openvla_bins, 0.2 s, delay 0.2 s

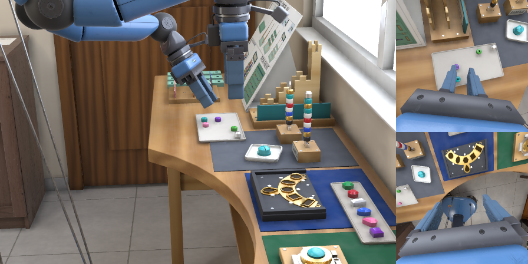R 68 -90 1178, 4 94 35, 2 35 -94, 94. L 28 -83 1625, 54 83 13, -30 34 -89, 27. Base. Camera 553, -3 -94 -35

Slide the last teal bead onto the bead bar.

128 128 128 128 128 128 255 128 129 129 128 128 128 74 128 128 128
